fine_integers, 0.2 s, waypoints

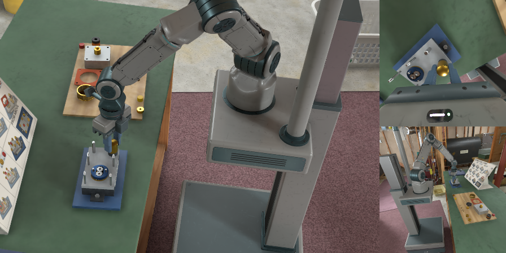R 440 243 88, 0 0 -100, -49 -87 0, 28. Base. Camera 194 1416 1286, 2 -73 -68, -99 -10 8
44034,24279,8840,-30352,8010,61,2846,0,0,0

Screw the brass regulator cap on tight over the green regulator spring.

44047,24312,8827,-28893,12272,51,1647,1,1,3
